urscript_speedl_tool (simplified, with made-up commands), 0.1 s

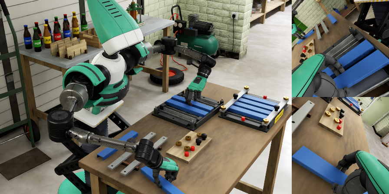R 63 916 1104, 0 100 0, 78 0 62, 30, tips 15 24 124, 24 69 125, 7 69 125, -10 42 56, -22 41 51. L 236 896 1711, -1 100 0, 63 1 78, 33, tips 15 -22 125, 24 -71 126, 6 -70 126, -10 -42 57, -22 -42 52. Base. Camera 940, 0 45 89, 100 0 0

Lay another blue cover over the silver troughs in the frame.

right: speedl(in_tool([0.007, 0.007, -0.140, 0.00, 0.00, 0.00]), a=5)
right: rq_move(215)
right: set_thumb([0.000, 0.000, 0.000])
right: set_index([0.000, 0.000, 0.000])
right: set_middle([0.000, 0.000, 0.000])
right: set_ring([0.000, 0.000, 0.000])
right: set_little([0.000, 0.000, 0.000])
left: speedl(in_tool([0.000, 0.000, 0.000, 0.00, 0.00, 0.00]), a=5)
left: rq_move(164)
left: set_thumb([0.000, 0.014, 0.001])
left: set_index([0.004, -0.013, 0.001])
left: set_middle([0.000, -0.012, 0.006])
left: set_ring([0.000, 0.000, 0.000])
left: set_little([0.000, 0.000, 0.000])
set_base([0.000, 0.000, 0.00])
